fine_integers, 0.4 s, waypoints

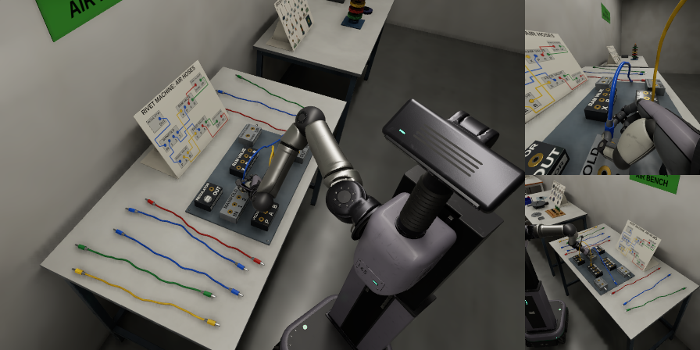R 141 -560 79, 31 -70 -65, -92 -40 -1, 3, tips 16 28 91, 16 48 92, 5 38 53, -9 36 47. Base. Camera 606 153 1118, -40 -51 -76, -81 58 4
14110,-56047,7930,20833,-13792,9763,256,1649,2781,9113,1560,4827,9225,526,3766,5308,-908,3644,4681,0,0,0

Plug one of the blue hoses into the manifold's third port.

13947,-55931,6930,21146,-13641,8850,0,1795,5372,7017,2148,2356,7011,526,3768,5301,-911,3651,4684,-3,35,3
